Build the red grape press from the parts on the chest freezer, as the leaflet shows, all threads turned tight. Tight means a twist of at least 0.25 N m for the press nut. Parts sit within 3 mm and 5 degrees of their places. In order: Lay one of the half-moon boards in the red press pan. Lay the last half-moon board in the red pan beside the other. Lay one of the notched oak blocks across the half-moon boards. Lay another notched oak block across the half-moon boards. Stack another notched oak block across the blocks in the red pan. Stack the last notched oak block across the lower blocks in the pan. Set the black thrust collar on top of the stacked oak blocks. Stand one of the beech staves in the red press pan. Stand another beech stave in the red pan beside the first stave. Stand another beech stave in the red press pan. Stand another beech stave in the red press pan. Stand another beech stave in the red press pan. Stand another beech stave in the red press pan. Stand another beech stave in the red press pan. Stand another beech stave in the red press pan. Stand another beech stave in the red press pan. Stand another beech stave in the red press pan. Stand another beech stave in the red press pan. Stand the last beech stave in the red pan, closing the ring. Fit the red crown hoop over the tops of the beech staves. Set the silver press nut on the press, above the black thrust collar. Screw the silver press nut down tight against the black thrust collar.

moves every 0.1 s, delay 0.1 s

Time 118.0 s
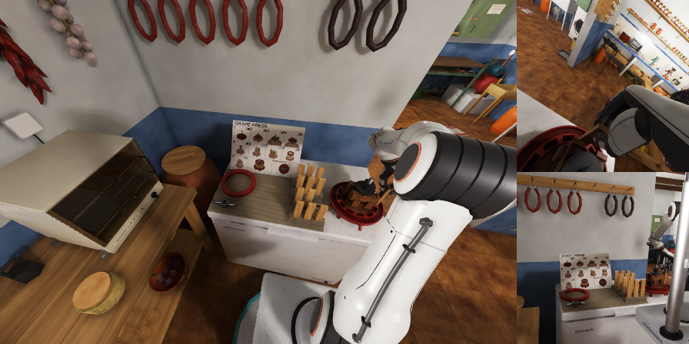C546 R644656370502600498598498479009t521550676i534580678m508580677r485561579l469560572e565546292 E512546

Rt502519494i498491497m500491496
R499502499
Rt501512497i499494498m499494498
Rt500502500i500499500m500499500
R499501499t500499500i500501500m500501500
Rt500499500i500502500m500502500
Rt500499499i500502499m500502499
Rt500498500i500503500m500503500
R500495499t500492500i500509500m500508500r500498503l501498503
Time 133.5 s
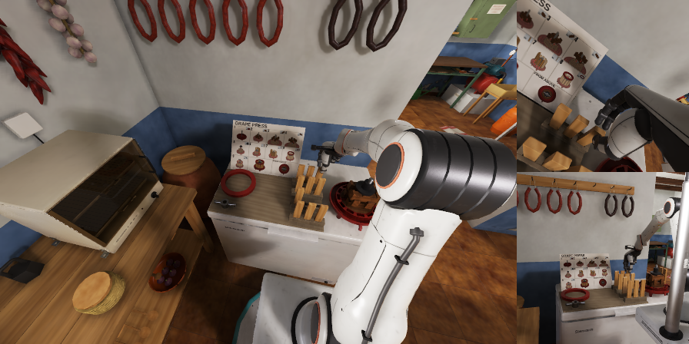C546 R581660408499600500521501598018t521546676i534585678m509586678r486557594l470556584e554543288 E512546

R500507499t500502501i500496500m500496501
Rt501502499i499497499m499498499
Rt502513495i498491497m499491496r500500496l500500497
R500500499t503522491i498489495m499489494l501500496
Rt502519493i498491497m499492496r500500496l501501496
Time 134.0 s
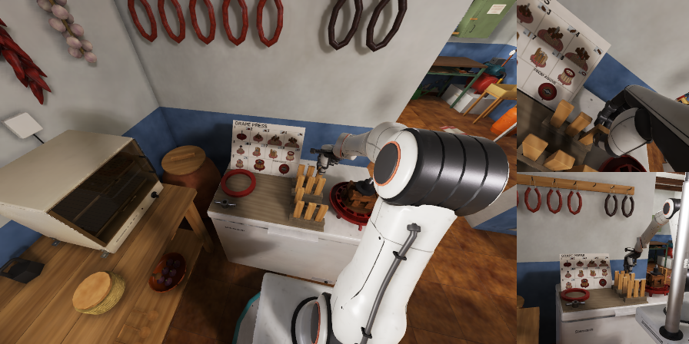C546 R581663408499600500521500598009t522550676i533580678m509581677r486557592l470556583e555543290 E512546

Rt502520493i498489497m499490496r500500496l501501496
Rt502522492i498488496r500500496
Rt502523492i498487496m500489495r500501496l500501497
Rt502522493i498489496r500501496l500501497
Rt502521493m499491496r500501496l500501497
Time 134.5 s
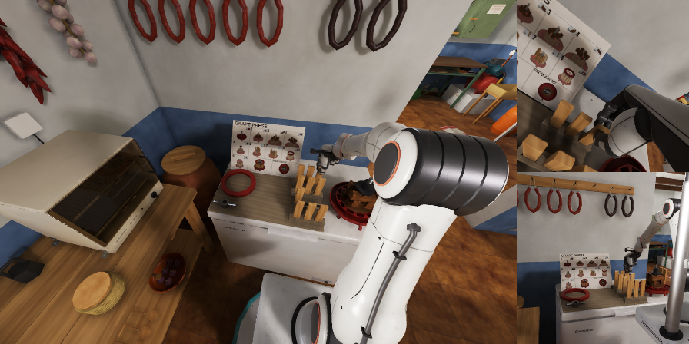C546 R581663408499600500521500598008t521550676i534579678m509580677r486558586l470557577e555544290 E512546

Rt502519493i498491496r500501496l500501497
Rt501518495i498491497m499492497l500501497
Rt501517495i498492497m500493497r499502498
R500497499r499502498l500501498
R500490499t501516495i499492497
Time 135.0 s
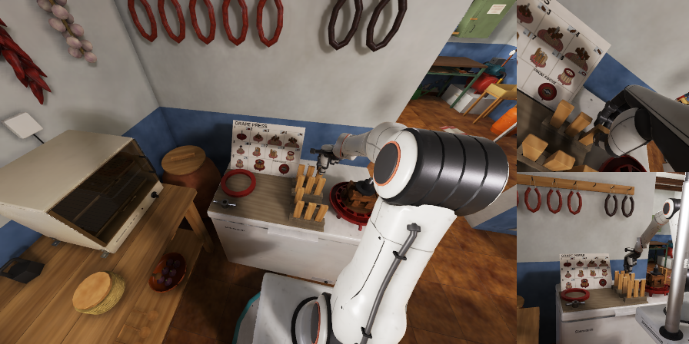C546 R581663408499600500521500598009t521550676i533579678m509580678r486559581l469559573e555544290 E512546

R501480499t501515495r500502499
R502465498t501514496i499493498m499494497
R505452497500501500500
R513444495500503500500
R522443492500506500500t501513496
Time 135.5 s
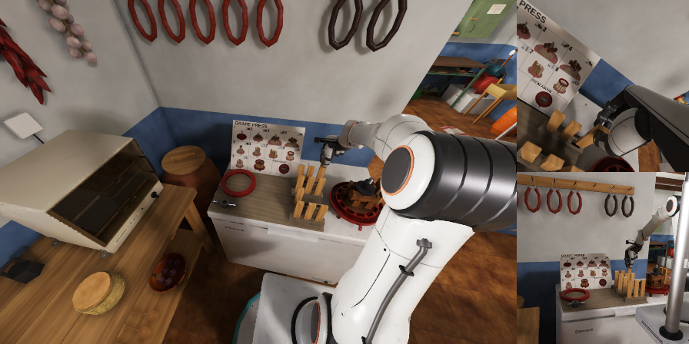C546 R583647407499600501522499598009t521549676i534579678m508580678r486561580l469559572e553541284 E512546

R535450489500509500500i499494498
R546459486499512500500t501512496m500495498
R554470484499514500500
R557481483500515499500
R560491482500516499500t501513496m500494497
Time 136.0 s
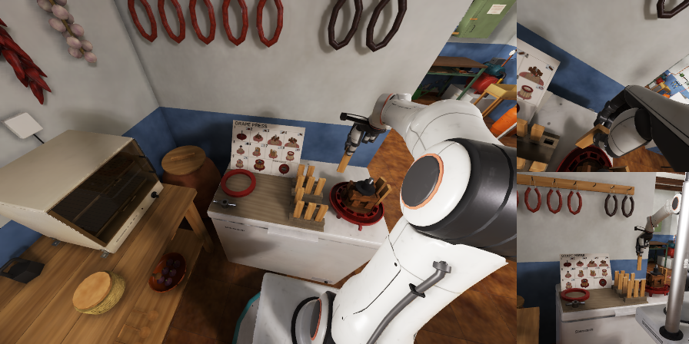C546 R605625401499600501542499591009t521549676i534579678m509580678r486561580l469559572e554538276 E512546

R560500483500516499500t501514496i498493498
R556515484500514499500i498493497
R549529486500512499500
R533541490500509498500
R519545494500506498500t501515495m499493497
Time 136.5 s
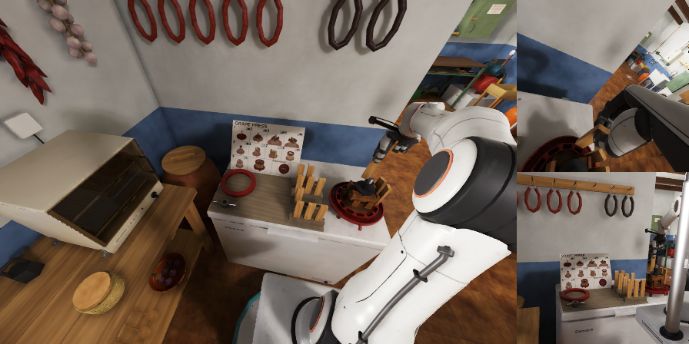C546 R634632393499600502563499577009t521549676i533579678m509580678r486561580l469559572e561540279 E512546

R508537497t501516495i499492498
R503527498t501517495
R500513499i499491497m500492496
R499505499i498492497
Rt501515495m500493497
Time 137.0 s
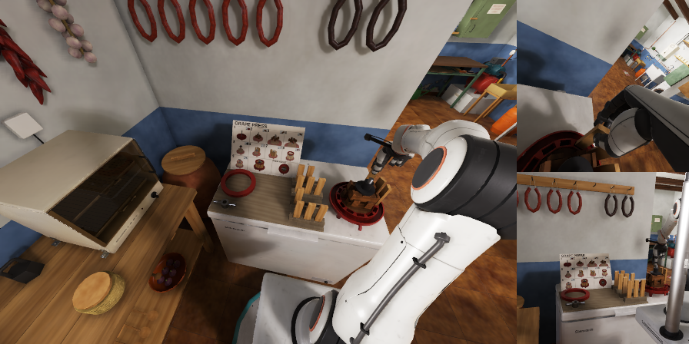C546 R637647392500600502566499575009t521550676i534579678m509580678r486561580l469559572e565543284 E512546

hold
Rt501514496i499494498
R500501499t501513496m499494497
R501503499
R501503499
R500502499
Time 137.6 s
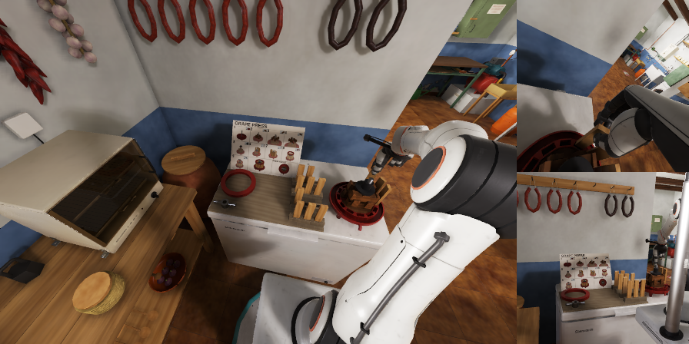C546 R637648392500600502566498575009t521549676i533579678m509580678r486561580l469559572e565543284 E512546

R499502499
R499502498
R500502498
R500502499
R499502499
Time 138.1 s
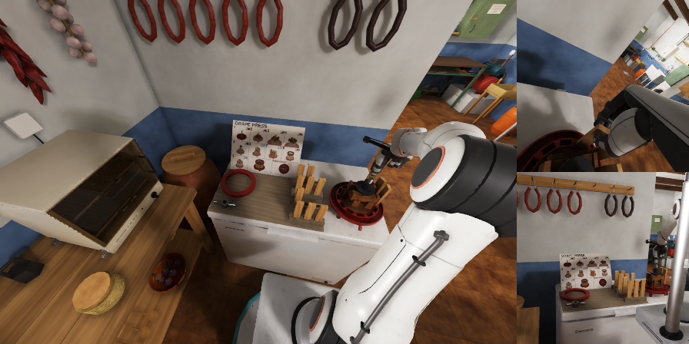C546 R638649392501600502566498575009t521549676i534579678m509580678r486561580l469559572e566543285 E512546

R499503498t501514495i499493497
R499505497501500500500
R499507496502500499500t501515495m500493497
R500499499500500500500t502520494i498491497m500491497
Rt502522493i498490496m499490496
